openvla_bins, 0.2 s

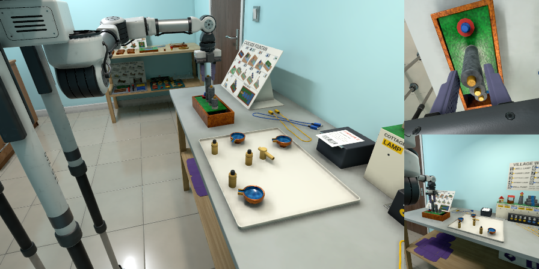R 27 -258 1083, 3 87 48, 96 -17 23, 35. Base. Camera 1262, -4 -88 -48

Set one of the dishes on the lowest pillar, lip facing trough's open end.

128 110 116 128 129 129 82 128 128 128
